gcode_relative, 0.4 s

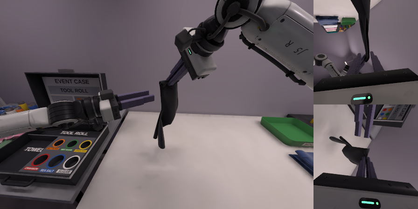R 560 48 1269, 54 45 -71, 54 46 70, 5. L 507 126 1222, 64 -77 0, 77 64 0, 36. Base. Head 12 30. Camera 159 19 1393, 85 18 -50, 21 -98 0

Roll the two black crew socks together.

T1 G91 G1 X-14.8 Y14.2 Z-6.7 A0.0 B0.0 C0.0 S2.6
